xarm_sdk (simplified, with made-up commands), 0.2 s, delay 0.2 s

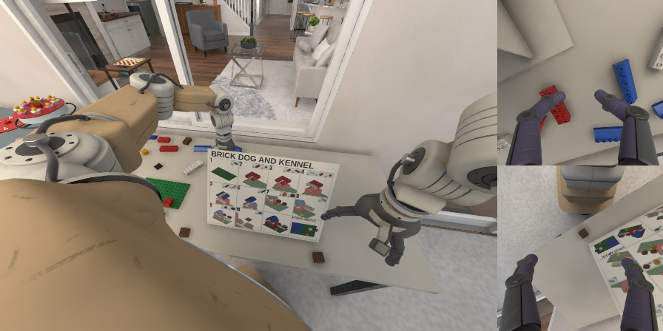R 345 -40 243, 0 0 -100, 0 100 0, 126, tips 0 -74 146, 0 74 147. L 404 477 70, -2 -1 -100, -18 98 -1, 44, tips 0 30 146, 0 -30 147. Base. Head 42 48. Camera 81 56 640, 49 44 -75, 67 -74 0
right.set_servo_cartesian([344.9, -39.9, 242.9, -179.9, -0.1, 179.9])
right.set_gripper_position(850)
right.move_thumb(0.0, -74.4, 146.1)
right.move_index(0.0, 73.6, 146.7)
left.set_servo_cartesian([404.0, 476.8, 70.4, -179.5, -1.0, -169.7])
left.set_gripper_position(297)
left.move_thumb(0.0, 30.4, 145.5)
left.move_index(0.0, -30.3, 146.6)
base.move(0.0, 0.0, 0.0)
head.move(41.9, 48.1)

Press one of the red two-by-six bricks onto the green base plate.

right.set_servo_cartesian([344.9, -39.7, 242.8, -179.8, -0.1, 180.0])
left.set_servo_cartesian([460.8, 435.1, 71.4, -180.0, -0.2, -153.5])
left.set_gripper_position(301)
left.move_thumb(0.0, 31.0, 145.5)
left.move_index(0.0, -30.7, 146.5)
head.move(41.8, 48.1)
